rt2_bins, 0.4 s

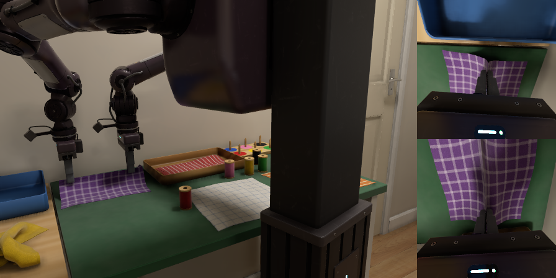R 545 6 828, 0 0 -100, 97 -26 -1, 2. L 594 179 828, 0 0 -100, 97 -26 0, 2. Base. Camera -371 459 1164, 74 -63 -24, -66 -76 -2

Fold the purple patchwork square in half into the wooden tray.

0 129 127 171 128 127 128 254 128 127 171 129 125 128 255 128 128 128
